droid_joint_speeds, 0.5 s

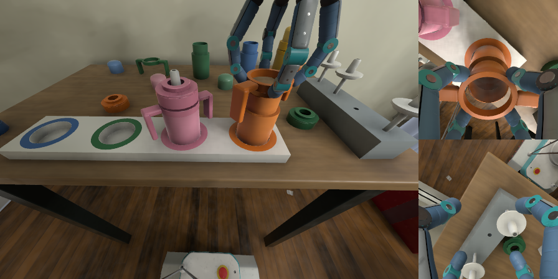R joints 81 90 -75 131 99 -80 -21, 346 -334 954, 0 0 -100, 20 98 0, 78, tips 0 -46 123, 46 0 123, 0 45 123, -45 0 123. L joints 97 13 -77 91 -87 86 93, 356 -72 928, 0 0 -100, 100 -5 0, 56, tips 0 34 123, 34 0 123, 0 -35 123, -35 0 123. Torso joints 407. Base. Camera 158 3 1001, 71 2 -71, 3 -100 0

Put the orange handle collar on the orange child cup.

[0.00, 0.01, 0.00, 0.00, 0.00, 0.00, -0.01, 0.38, 0.000, 0.000, 0.000, 0.000, 0.000, 0.000, 0.000, 0.000, 0.000, 0.000, 0.000, 0.000, -0.13, 0.06, 0.05, -0.03, 0.06, -0.08, -0.16, 0.67, 0.000, 0.000, 0.000, 0.000, 0.000, 0.000, 0.000, 0.000, 0.000, 0.000, 0.000, 0.000, 0.000, 0.000, 0.000, 0.000]
